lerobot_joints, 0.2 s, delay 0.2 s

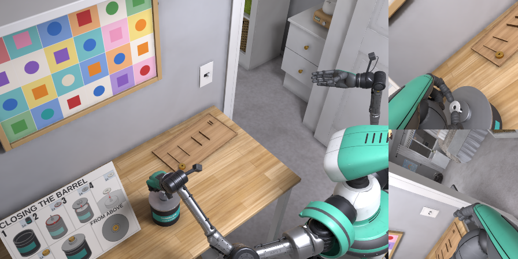R joints 50 51 32 129 -98 92 -63, 449 -291 315, 50 86 -1, 79 -47 -39, 96, tips 15 -12 123, 21 106 124, 4 106 125, -13 107 122, -28 104 102. L joints 97 68 -43 75 80 -89 -7, 585 479 149, 1 -1 -100, -99 16 -1, 9, tips 18 -30 107, 18 -63 108, 6 -44 64, -10 -42 57, -21 -41 52. Torso joints 145. Base. Camera -101 1040 1394, 48 -50 -72, -71 -70 1
{"right_j1.pos": 50.4, "right_j2.pos": 51.3, "right_j3.pos": 31.7, "right_j4.pos": 128.6, "right_j5.pos": -98.0, "right_j6.pos": 91.7, "right_j7.pos": -62.9, "right_grip.pos": 100, "right_thumb_x.pos": 14.9, "right_thumb_y.pos": -12.0, "right_thumb_z.pos": 123.1, "right_index_x.pos": 21.1, "right_index_y.pos": 105.6, "right_index_z.pos": 124.2, "right_middle_x.pos": 3.9, "right_middle_y.pos": 106.3, "right_middle_z.pos": 125.3, "right_ring_x.pos": -12.6, "right_ring_y.pos": 106.7, "right_ring_z.pos": 121.6, "right_little_x.pos": -28.1, "right_little_y.pos": 104.4, "right_little_z.pos": 102.2, "left_j1.pos": 96.8, "left_j2.pos": 68.0, "left_j3.pos": -43.0, "left_j4.pos": 74.7, "left_j5.pos": 80.2, "left_j6.pos": -89.3, "left_j7.pos": -7.2, "left_grip.pos": 10, "left_thumb_x.pos": 17.9, "left_thumb_y.pos": -29.5, "left_thumb_z.pos": 106.8, "left_index_x.pos": 18.0, "left_index_y.pos": -63.0, "left_index_z.pos": 108.2, "left_middle_x.pos": 6.4, "left_middle_y.pos": -44.4, "left_middle_z.pos": 64.4, "left_ring_x.pos": -10.4, "left_ring_y.pos": -41.8, "left_ring_z.pos": 57.2, "left_little_x.pos": -21.5, "left_little_y.pos": -41.2, "left_little_z.pos": 52.2, "t1.pos": 144.7, "forward.pos": 0.0, "left.pos": 0.0, "turn_left.pos": 0.0}

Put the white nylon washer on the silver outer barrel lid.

{"right_j1.pos": 50.4, "right_j2.pos": 51.3, "right_j3.pos": 31.7, "right_j4.pos": 128.6, "right_j5.pos": -98.0, "right_j6.pos": 91.7, "right_j7.pos": -62.9, "right_grip.pos": 100, "right_thumb_x.pos": 14.9, "right_thumb_y.pos": -12.0, "right_thumb_z.pos": 123.1, "right_index_x.pos": 21.1, "right_index_y.pos": 105.6, "right_index_z.pos": 124.3, "right_middle_x.pos": 3.9, "right_middle_y.pos": 106.3, "right_middle_z.pos": 125.3, "right_ring_x.pos": -12.6, "right_ring_y.pos": 106.7, "right_ring_z.pos": 121.6, "right_little_x.pos": -28.1, "right_little_y.pos": 104.3, "right_little_z.pos": 102.2, "left_j1.pos": 96.4, "left_j2.pos": 68.2, "left_j3.pos": -43.1, "left_j4.pos": 74.6, "left_j5.pos": 80.1, "left_j6.pos": -88.8, "left_j7.pos": -7.4, "left_grip.pos": 0, "left_thumb_x.pos": 17.5, "left_thumb_y.pos": -32.3, "left_thumb_z.pos": 105.1, "left_index_x.pos": 18.7, "left_index_y.pos": -58.5, "left_index_z.pos": 106.4, "left_middle_x.pos": 6.4, "left_middle_y.pos": -44.4, "left_middle_z.pos": 64.3, "left_ring_x.pos": -10.2, "left_ring_y.pos": -41.7, "left_ring_z.pos": 57.3, "left_little_x.pos": -20.9, "left_little_y.pos": -40.6, "left_little_z.pos": 52.7, "t1.pos": 144.7, "forward.pos": 0.0, "left.pos": 0.0, "turn_left.pos": 0.0}
